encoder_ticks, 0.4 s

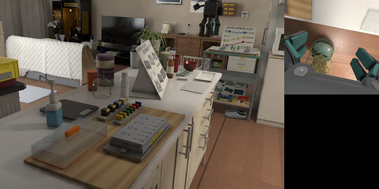R joints 152 14 37 110 -33 -58 48, 632 -29 354, 1 0 -100, 0 -100 0, 112. Torso joints 681. Base. Camera 267 1177 472, 48 -82 -32, -85 -52 4
3772,2212,2468,3305,1672,1392,2597,112,681,0,0,2048

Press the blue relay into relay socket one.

3768,2208,2469,3300,1674,1389,2596,112,681,77,7,2170
